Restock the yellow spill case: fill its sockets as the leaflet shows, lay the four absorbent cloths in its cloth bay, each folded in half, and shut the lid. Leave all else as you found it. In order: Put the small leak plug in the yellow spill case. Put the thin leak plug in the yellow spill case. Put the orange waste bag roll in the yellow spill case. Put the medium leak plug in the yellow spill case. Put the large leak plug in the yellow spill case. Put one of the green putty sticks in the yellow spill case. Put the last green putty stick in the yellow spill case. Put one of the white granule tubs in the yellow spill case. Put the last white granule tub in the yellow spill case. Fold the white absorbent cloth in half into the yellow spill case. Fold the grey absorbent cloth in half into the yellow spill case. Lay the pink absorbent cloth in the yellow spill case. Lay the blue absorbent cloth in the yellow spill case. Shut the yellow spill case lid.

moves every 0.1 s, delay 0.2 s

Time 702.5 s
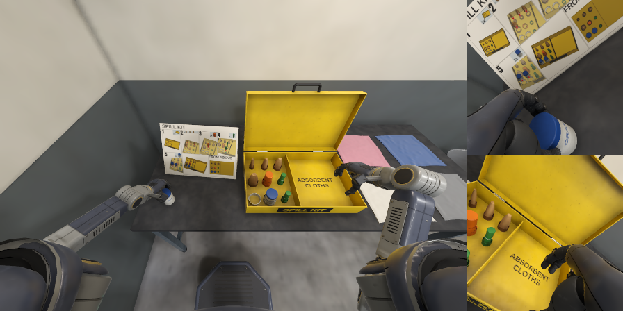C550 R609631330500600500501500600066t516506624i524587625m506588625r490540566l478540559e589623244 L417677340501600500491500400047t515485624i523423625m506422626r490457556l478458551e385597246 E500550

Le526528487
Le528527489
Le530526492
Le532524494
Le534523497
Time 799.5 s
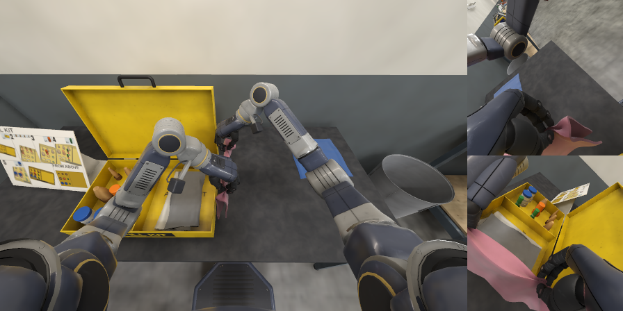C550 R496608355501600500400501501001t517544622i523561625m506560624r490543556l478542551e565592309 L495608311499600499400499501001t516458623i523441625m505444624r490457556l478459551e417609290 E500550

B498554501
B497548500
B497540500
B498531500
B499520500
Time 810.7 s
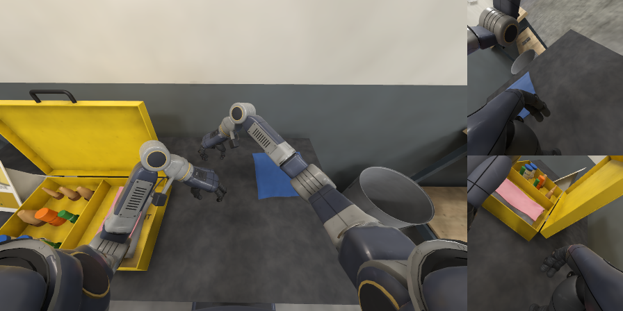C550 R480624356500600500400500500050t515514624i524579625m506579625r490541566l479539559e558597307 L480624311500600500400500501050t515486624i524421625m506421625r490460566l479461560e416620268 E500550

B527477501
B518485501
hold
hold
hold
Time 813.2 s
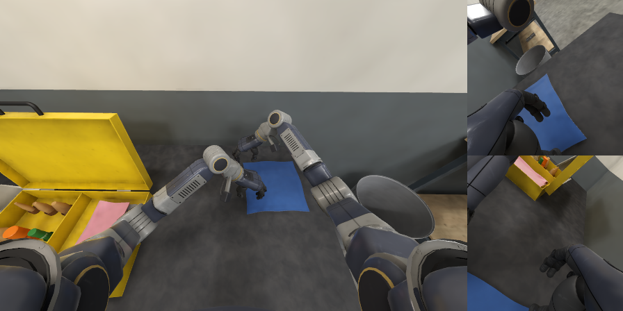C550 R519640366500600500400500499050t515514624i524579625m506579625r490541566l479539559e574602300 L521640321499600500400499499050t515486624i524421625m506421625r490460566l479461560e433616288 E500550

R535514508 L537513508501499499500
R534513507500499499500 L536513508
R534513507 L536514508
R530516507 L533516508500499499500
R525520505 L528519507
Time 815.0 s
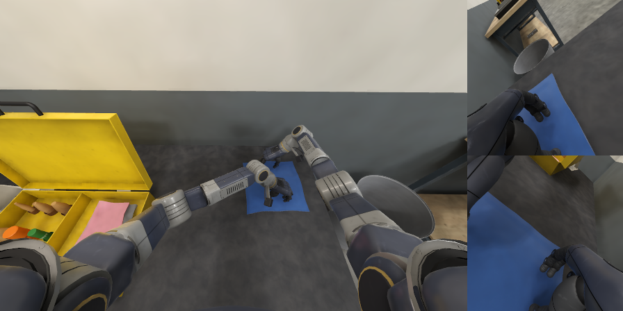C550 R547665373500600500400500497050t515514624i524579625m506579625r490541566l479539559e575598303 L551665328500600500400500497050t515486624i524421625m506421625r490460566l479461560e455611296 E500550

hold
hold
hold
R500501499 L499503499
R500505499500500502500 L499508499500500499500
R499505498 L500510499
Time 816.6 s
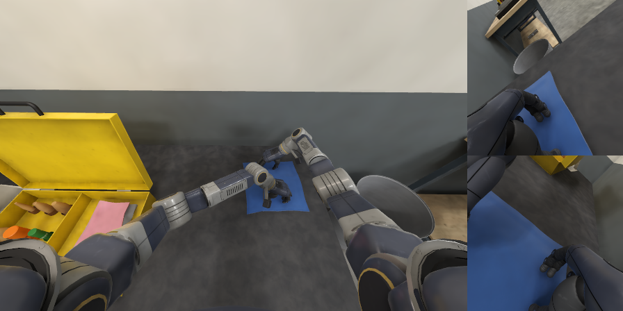C550 R547668373498600499400498497050t515514624i524579625m506579625r490541566l479539559e573597305 L551668328502600500400502497050t515486624i524421626m506421625r490460566l479461560e456612295 E500550

R500503498t500516498i499494500m500493499 L499503499t501483498l501500497
Rt501524496i499491499m500490498r500500497 Lt502477495i499510498m500510498r500500497l501500497
Rt501524494i499490498m500490497r500500497l500500498 Lt501484497i500508499r500500497
Rt501522494i499488497m500490497l500500498 Li500508499m500507499r500500497l500500498
R499502498t501510497i500491498m500493499r500500497l500500498 Lt500499501i500505500r500500497l500500498
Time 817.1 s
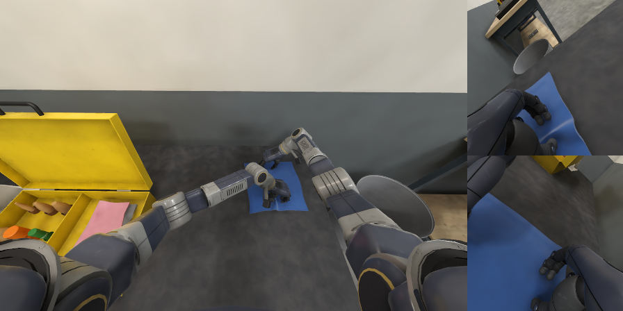C550 R547668374499600500400498497030t516527623i523573625m506571624r490540562l479539557e572597306 L551668329502600500400502497023t516468622i523430624m506430624r490460563l479461556e456612295 E500550

Rt500499502i500495500m500498501r500500497l501501498 L497502498t500503502i500504500m500502501l500500498
R501502498t499493504i500498501l500501498 L497503498t500505502r500499497l500499498
Rt499492503m500501502r500501497l500501498 Lt500506502i500502500m500501501
Rt499494502r499501499 L498504499r499498499
Rt499494502r499502500 Lt500505501r499499501l500500501
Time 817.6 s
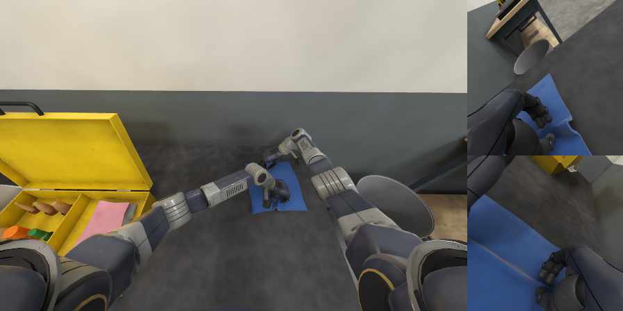C550 R547669374498600500400498497013t516537622i523567625m506564623r490541558l479540553e572596306 L552668329502600500400502497016t516465622i523433625m506434624r490460558l479460553e456613295 E500550

R501504498t499495502i501499500r500501502l500500501 Lt499505501r500499503l500500502
Rt499495501r500500502 Lm500499501r500500502
Rt499492501i501501500m500503501r500500503l501498502 Lt499507502i501499501m500498501r500500502l501501502
Rt499490502i500502501m500505502r500500504l501499505 L497505498t500508502i501498501m500496501r500500502l501502503
R502503497t499489502i500503501r500500504l500499505 Lt500509502i501497501r500500502
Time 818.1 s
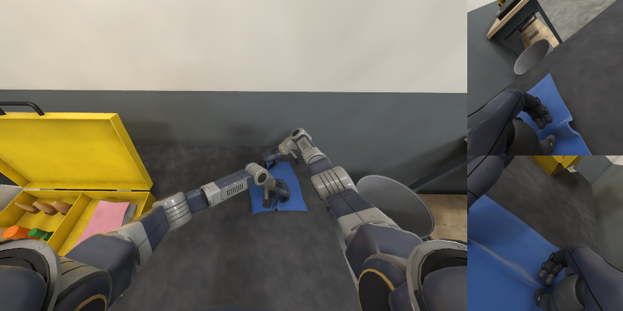C550 R547668374498600500400498497015t516535622i524566625m506564624r490542560l479540554e572596306 L552668329503600500400503497018t515467623i523433625m506435624r490459561l478460555e456613295 E500550

Rt499489502i500503501m500506501r500500503l500500504 Lt500509501m500496501r500500502l500501503
R501504497t499489502i500503501m500506501r500500502 Lt499511501m500496501r500500502
Rt499489502m500506501l500500502 Lt499511501i500496500m500496501r500500502
Rt499488502i501504501m500505502r500499501l500500501 Lt499511502m500495501r500500502l500499501
Rt499497501i501500500m500501501r500499502 Lt500501501i500501500m500500501r500501502
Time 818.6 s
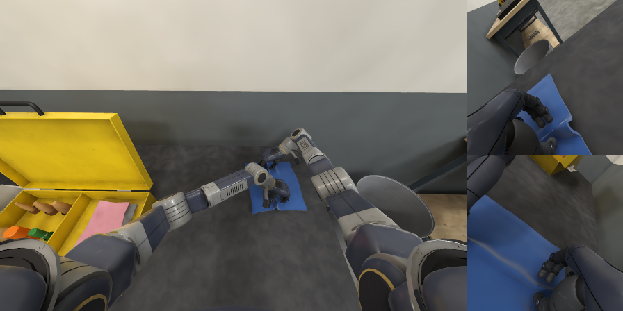C550 R547668374498600500400498497023t516530623i523567625m506568624r490542564l479539559e572596306 L552668329503600500400503497024t515471623i523433625m506433625r490459564l479462558e456613295 E500550

R501504498t500503500i500498500m500498500r500499500l501500499 Lt501495500i500504500m500503500r500501500l500499499
Rt500508499i500496499m500496499r500500497l501500497 Lt501488497i500507499m500506498r500500497l501500497
R501503497r500500497 L498505498t501485496i499508498m500507497l501499497
Rt500513496i499493498m500493498r500500497 Lt502480494i499510497m500509497r500500497
Rt501515495i499492498m500492498r500500497l501500497 Lt502487496i499509498m500507498r500500497l501499498
Rt502522492i498489497m499489497 Lt502485494i499512497m500509497l500500498
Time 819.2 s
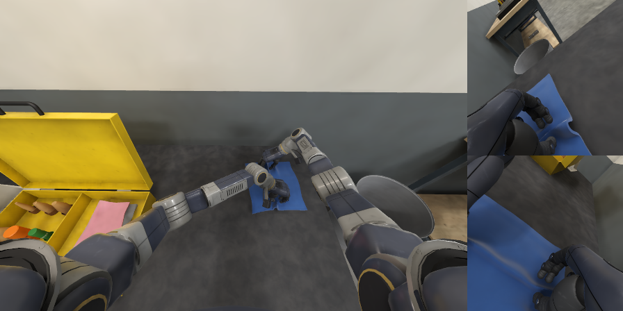C550 R547668374498600500400498497020t516531624i524566625m506567624r490541563l479539557e572596306 L552668329502600500400502497015t515465622i523435625m506436623r490459563l479461557e456613295 E500550

Rt502517493i499489497m499491497r500500497 Lt502486494i499512497m499509497r500500497l500500498
R500503498t501516493i499489496m499491496r500501497l500500498 L496504499t502484493i499513496m499510497r500499497l500500498
Rt501516493i499489496m500490496 Lt502483493i498514496m499510497l500499498
Rt501517493i498488496r500501498l500501498 L497505499t503483492m500510496r500499498l500499498
R500502498m500490496r499501498 Lt503482492i498514496m500511496r499499498l500499498
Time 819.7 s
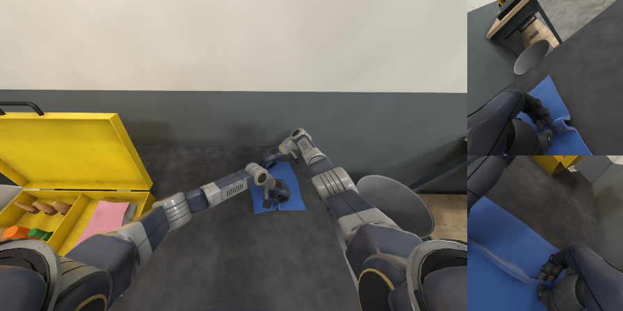C550 R547669374498600500400498497002t517543620i523560624m506560623r490541559l479539554e572596306 L552669329503600500400503497003t516458620i523439624m506440623r490459559l479460554e456613295 E500550

Rt501517492i498487496m499489495 Lt503481491i498515495
R500503498t502518492l500501499 Lm499511495r499499499
Ri499486495m499488495r500501499 Lt503480491m499511495r500499499
Rl500501499
Rt502519491i498486495l500501499 L496505499t503479491i498515495m500512495
Rm499488495
Lt503479490i498516494
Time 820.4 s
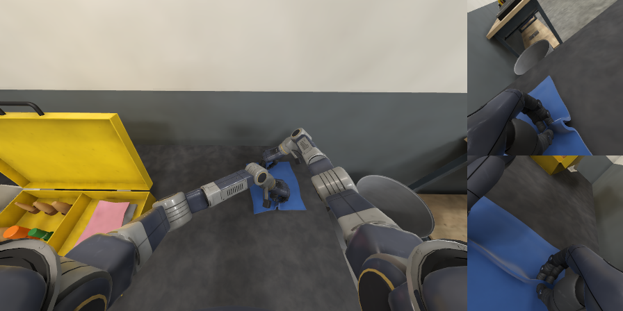C550 R547668374498600500400498497001t517544621i524560624m506560624r490543556l478541551e572596306 L552668329503600500400503497002t516458621i523440625m506442624r490457556l478458551e456613295 E500550

Ri498486495 Lt502478490i497517494m498513494
Lm498513494
R501500499 L495502498
R503493499501501499500t502520490m500487494 L493495498500501502500
R505484499501502498500i498485494 L492486499500502502500t503477489m500513494
R506475498500503498500 L493477499500503502500i497517494m500513494
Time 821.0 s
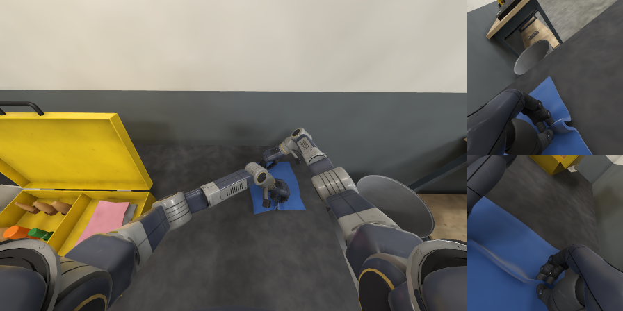C550 R548667373498600500400498497001t517543621i524559625m505559624r490543556l478542551e573598304 L551667328502600500400502497001t515458622i524441625m506443624r490457556l478458551e455613295 E500550

R506472497500503499500t502521490 L493472498500503502500
R504471498 L494470498500502501500t503476488m499513493
R502471498500501499500 L497471498t503475488i495516493m498514493
R500471499 L498471499500501501500
R499471499 L499471499
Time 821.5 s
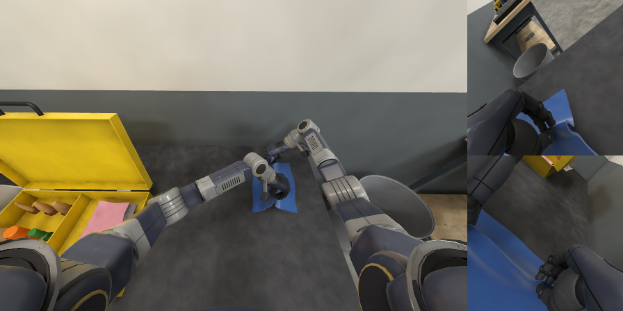C550 R551653373501600500400501501000t517544621i525559625m506558624r490543556l478542551e580599300 L548653328500600500400500501000t516458622i525443626m507444624r490457556l478458551e453610298 E500550

R498471499 L499471499e500488511
R496472497 L497473498i497517493
R492475496 L493475497
R487478494 L487478494499500500500
R482481492e501498501 L482481493t504474488
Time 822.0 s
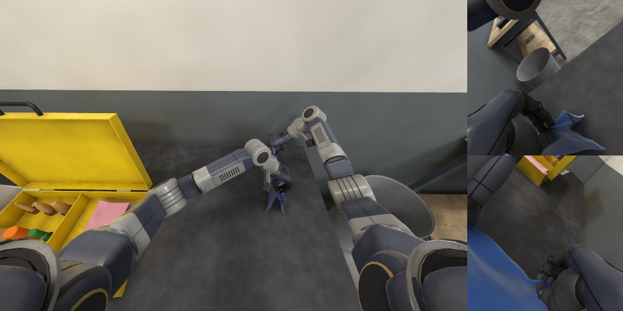C550 R550639373501600500400501501000t517544621i525559625m506558624r490543556l478542551e582597301 L547639328499600500400499502000t515458623i524443626m505444625r490457556l478458551e452605302 E500550

R478483491 L479484491
R477485491 L477485491
R476486491 L476485491t504474487m500514493
R475485491 L476485491
R475485490 L476485490
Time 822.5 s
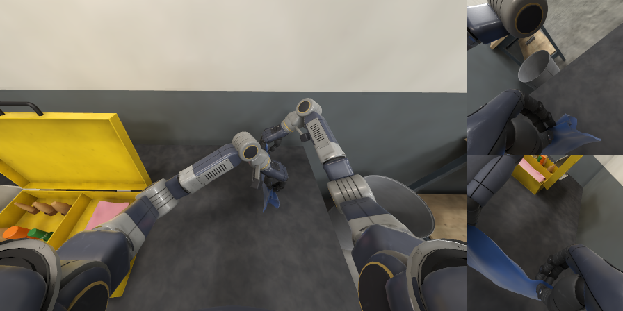C550 R538629369501600500400501501000t517544621i525559625m506558624r490543556l478542551e581598301 L535629324499600500400499502000t515458623i525444625m506444625r490457556l478458551e444607301 E500550

R476485490 L477485490
R477485490 L477485491
R477485491 L477485491i495516493e484499498
R476486491 L477485491
R476485490 L476485491
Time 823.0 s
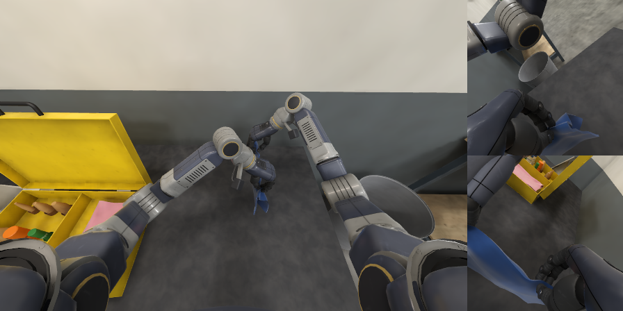C550 R525620364501600500400501501000t517544621i525559625m506558624r490543556l478542551e578598302 L523620319499600500400499502000t515458623i525444625m507444625r490457556l478458551e435608298 E500550

R477485490 L477485490i497517493
R476485490 L477485490
R476485490 L477485491
R477485491e493493507 L477485491t504473487m498514492
R480488492 L480487492
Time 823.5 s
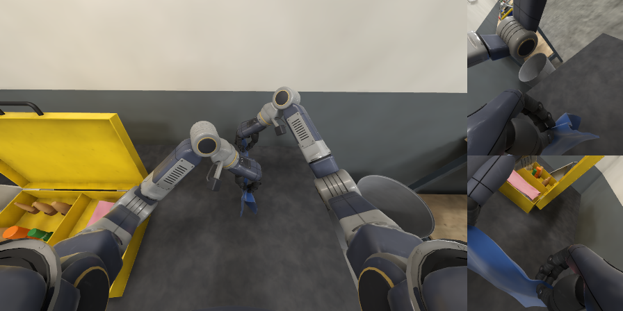C550 R513613359501600500400501501000t517544621i525559625m506558624r490543556l478542551e574597304 L511613315499600500400499502000t515458623i525444626m507445625r490457556l478458551e430608296 E500550

R486491494 L486491494
R492494496 L492495496m499515492
hold
hold
hold
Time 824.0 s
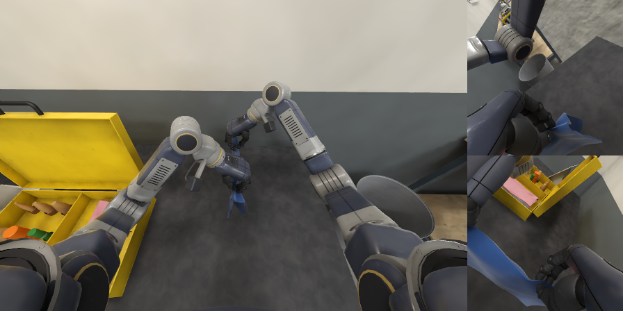C550 R505608357501600500400501501000t517544621i525559625m506558624r490543556l478542551e571595307 L503608312499600500400499502000t514458623i525445625m505445625r490457556l478458551e425608295 E500550

hold
hold
R501500499 L501500499
hold
R501500499
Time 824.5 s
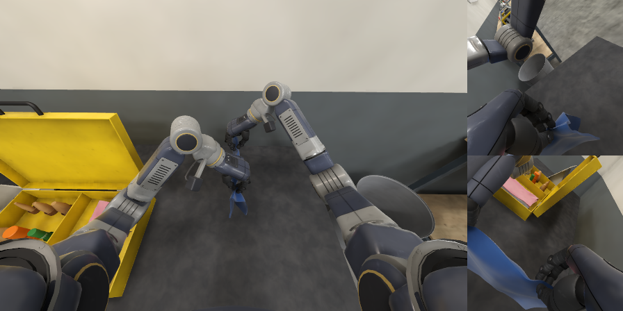C550 R505608357501600500400501501000t517544621i525559625m506558624r490543556l478542551e571595307 L503608312499600499400499502000t514458623i524445625m505445625r490457556l478458551e425608295 E500550

hold
hold
hold
hold
hold
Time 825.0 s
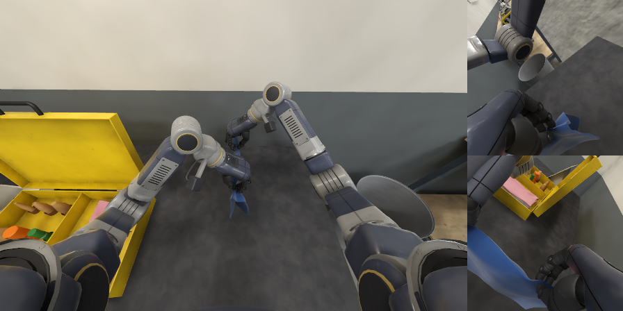C550 R506608357501600500400501501000t517544621i525559625m506558624r490543556l478542551e571595307 L503608312499600499400499502000t514458623i524445625m505445625r490457556l478458551e425608295 E500550

hold
hold
hold
hold
B498502500
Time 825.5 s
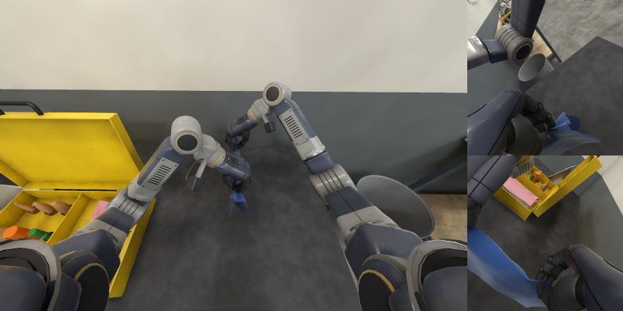C550 R506608357501600500400501501000t517544621i525559625m506558624r490543556l478542551e571595307 L503608312499600499400499502000t514458623i524445625m505445625r490457556l478458551e425608295 E500550

B493509500
B485518499
B477527499
L495498495 B470534499
B465540499
